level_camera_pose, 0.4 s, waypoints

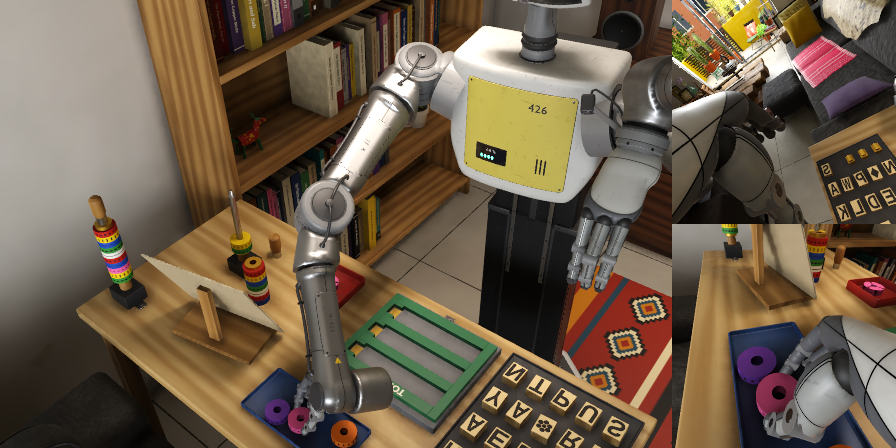R -146 1167 819, -48 87 -14, -25 3 97, 28, tips 13 18 134, 17 77 135, 7 47 77, -11 43 68. L 318 651 709, 0 100 0, 55 0 83, 104, tips 9 10 133, 25 -112 135, 6 -113 135, -11 -113 131. Base. Camera 1990, -4 63 77, 100 7 0
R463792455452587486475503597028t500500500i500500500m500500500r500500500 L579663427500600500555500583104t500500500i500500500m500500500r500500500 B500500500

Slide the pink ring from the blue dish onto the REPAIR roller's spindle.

R463786455452587486475503597013t501519497i501483496m500500495r500501495
